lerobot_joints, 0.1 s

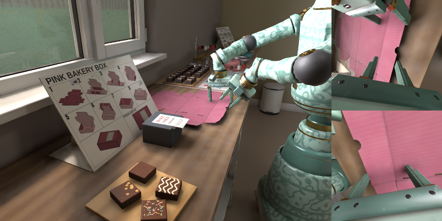R joints 73 7 -85 71 105 -103 18, 479 -1 20, -11 3 -99, 97 -21 -11, 95. L joints 72 48 -96 124 47 -69 5, 457 121 59, 52 -29 -80, -80 17 -58, 45. Torso joints 318. Base. Camera 532 1109 425, 19 -90 -39, -98 -20 0
{"right_j1.pos": 73.0, "right_j2.pos": 6.9, "right_j3.pos": -84.6, "right_j4.pos": 70.7, "right_j5.pos": 104.8, "right_j6.pos": -103.3, "right_j7.pos": 18.0, "right_grip.pos": 86, "left_j1.pos": 71.6, "left_j2.pos": 47.9, "left_j3.pos": -96.1, "left_j4.pos": 123.8, "left_j5.pos": 47.0, "left_j6.pos": -68.6, "left_j7.pos": 5.4, "left_grip.pos": 41, "t1.pos": 318.5, "forward.pos": 0.0, "left.pos": 0.0, "turn_left.pos": 0.0}

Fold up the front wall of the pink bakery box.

{"right_j1.pos": 72.3, "right_j2.pos": 6.3, "right_j3.pos": -84.3, "right_j4.pos": 68.2, "right_j5.pos": 105.9, "right_j6.pos": -103.4, "right_j7.pos": 16.1, "right_grip.pos": 84, "left_j1.pos": 69.0, "left_j2.pos": 47.2, "left_j3.pos": -96.6, "left_j4.pos": 121.0, "left_j5.pos": 43.3, "left_j6.pos": -65.8, "left_j7.pos": 4.7, "left_grip.pos": 41, "t1.pos": 317.9, "forward.pos": 0.0, "left.pos": 0.0, "turn_left.pos": 0.0}
